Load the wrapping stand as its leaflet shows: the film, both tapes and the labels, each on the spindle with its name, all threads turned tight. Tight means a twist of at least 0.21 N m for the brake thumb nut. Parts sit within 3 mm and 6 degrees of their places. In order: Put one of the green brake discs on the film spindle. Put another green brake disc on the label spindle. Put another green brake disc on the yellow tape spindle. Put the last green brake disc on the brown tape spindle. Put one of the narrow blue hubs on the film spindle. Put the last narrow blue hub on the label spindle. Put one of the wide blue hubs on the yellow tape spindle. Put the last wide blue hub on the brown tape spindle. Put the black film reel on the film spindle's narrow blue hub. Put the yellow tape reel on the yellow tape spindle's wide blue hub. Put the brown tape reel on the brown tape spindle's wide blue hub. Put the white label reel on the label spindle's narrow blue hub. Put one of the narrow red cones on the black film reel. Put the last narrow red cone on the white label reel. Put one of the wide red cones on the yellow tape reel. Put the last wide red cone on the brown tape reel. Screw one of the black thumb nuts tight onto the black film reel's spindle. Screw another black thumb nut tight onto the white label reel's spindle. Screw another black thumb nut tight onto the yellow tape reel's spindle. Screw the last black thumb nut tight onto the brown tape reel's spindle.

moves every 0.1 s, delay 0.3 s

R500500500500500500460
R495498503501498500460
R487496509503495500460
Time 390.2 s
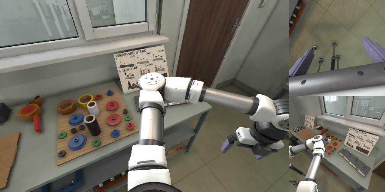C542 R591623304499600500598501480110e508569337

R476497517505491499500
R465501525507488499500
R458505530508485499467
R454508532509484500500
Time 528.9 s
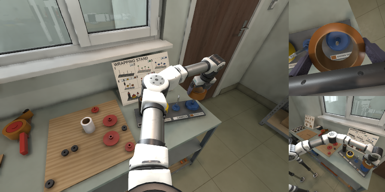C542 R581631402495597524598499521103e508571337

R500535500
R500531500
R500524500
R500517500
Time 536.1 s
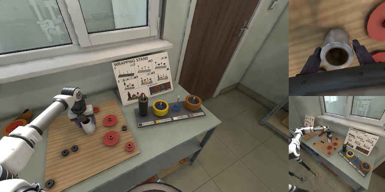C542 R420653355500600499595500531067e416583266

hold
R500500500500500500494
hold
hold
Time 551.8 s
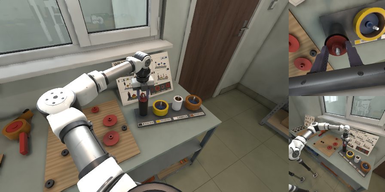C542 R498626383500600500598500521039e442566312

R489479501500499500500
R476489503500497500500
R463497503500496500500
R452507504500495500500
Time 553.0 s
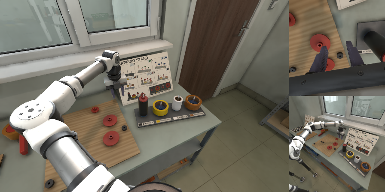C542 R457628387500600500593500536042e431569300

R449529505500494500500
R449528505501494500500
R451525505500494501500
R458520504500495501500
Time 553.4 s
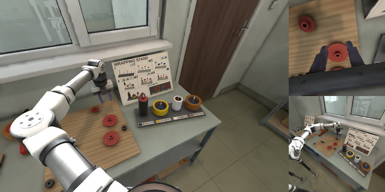C542 R437640388501600500590500544042e430576299

R468513504500496501500
R482506502
hold
hold
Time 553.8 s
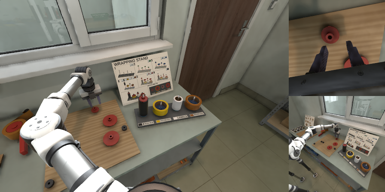C542 R420648390500600499587500550042e431580301

hold
hold
R500508501501500500500
R499516502
R499521502
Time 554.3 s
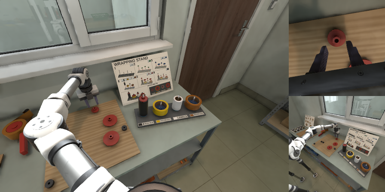C542 R418648390500600500586500550042e432581301

R500519502
R500516500
R500513500
R500509500
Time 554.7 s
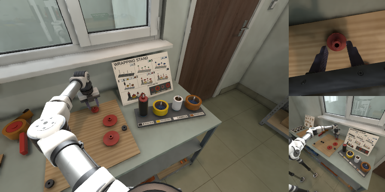C542 R418655391500600500586500550042e432584302

hold
hold
R500500500500500500495
hold
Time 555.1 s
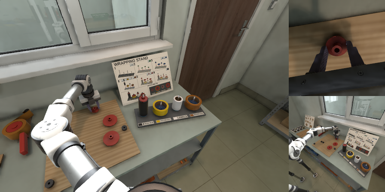C542 R418659391500600500586500550042e433586302

hold
hold
hold
R500500500500500500495
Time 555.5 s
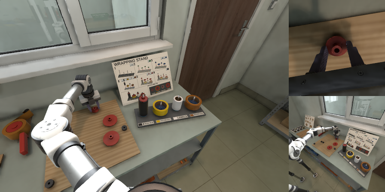C542 R418659391500600500586500550041e433586302

hold
R500500500500500500495
hold
R500500500500500500495
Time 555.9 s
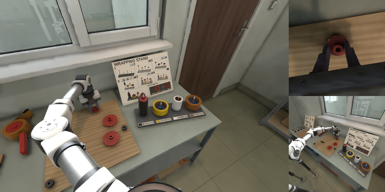C542 R418659391500600500586500550032e433586302

hold
R500500500500500500495
hold
R500500500500500500495
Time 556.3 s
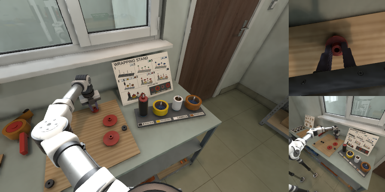C542 R418659391500600500586500550022e433586302

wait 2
R501489500
R503477500
R513468500500501500500
R525468501500502500500
R537468501500503499500
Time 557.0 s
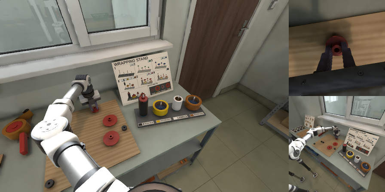C542 R418657390500600500586500550021e432584301

R543467501499503499500
R546468501499504500500
R548469502500504500500
R549471501500504500500
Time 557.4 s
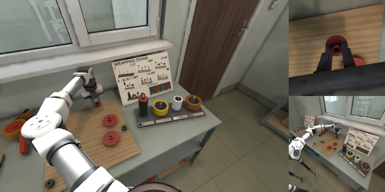C542 R429644391500600501588500548021e431577300

R549471500500503499500
R550472501500503499500
R551474501499503499500
R551475502499504500500
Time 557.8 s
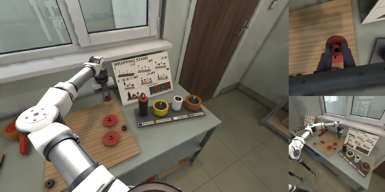C542 R448632392499600501590500543021e433570302

R552476501500504500500
R552478501500504500500
R553480501500503500500
R554481501500503500500
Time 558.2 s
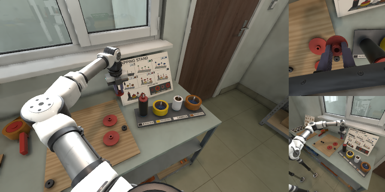C542 R468621392500600500592500539021e438564308

R554483501500503499500
R554485501500504499500
R555487502500504500500
R556490501500504500500
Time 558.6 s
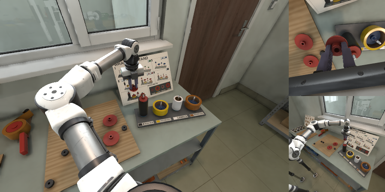C542 R489613393500600501594500535021e447560315

R556493501500503500500
R556497502500503499500
R557502502500503500500
R556508502500504500500
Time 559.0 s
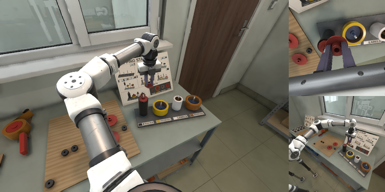C542 R511608393500600500595500530021e459557323

R555514501500504500500
R550521501500503499500
R546526501500503499500
R535526501
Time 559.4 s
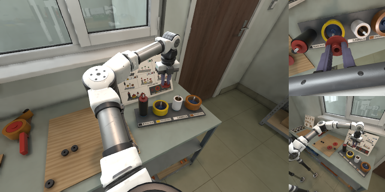C542 R534610394500600500597500526021e474559330

R525522501501502500500
R512513501
hold
hold
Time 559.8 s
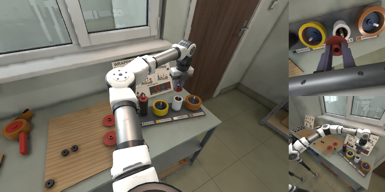C542 R550619395500600500597500522021e484564334

hold
R499507500499500500500
R499514501
R499518501
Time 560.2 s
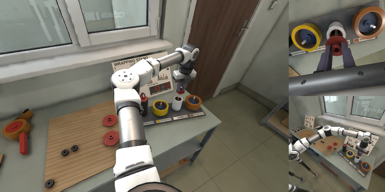C542 R553621395500600501598500521021e485565335

R499516501
R500515500
R500514500
R500515500
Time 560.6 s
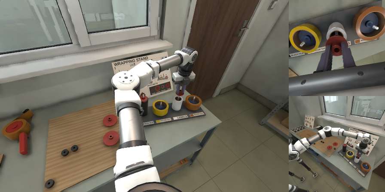C542 R552627395500600500598500521021e485568335

R500514500
R500515500
R500513500500500500518
R499509500
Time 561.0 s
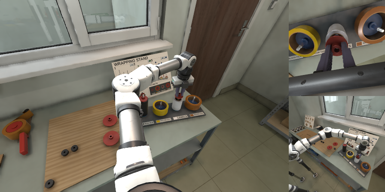C542 R552632395500600500598500521021e485571335

hold
hold
R500500500
hold
